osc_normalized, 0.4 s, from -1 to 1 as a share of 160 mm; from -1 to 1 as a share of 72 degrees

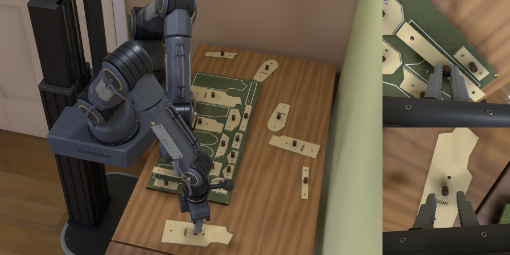R 389 -391 53, 1 0 -100, 50 -87 1, 30. L 293 -216 59, 0 0 -100, -77 -64 0, 11. Base. Camera 612 -1298 1294, -19 71 -68, 97 26 0

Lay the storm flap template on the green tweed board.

[-0.003, 0.005, -0.029, 0.000, 0.000, 0.000, 0.46, -0.002, -0.001, -0.026, 0.000, 0.000, 0.000, 1.00, 0.000, 0.000, 0.000]
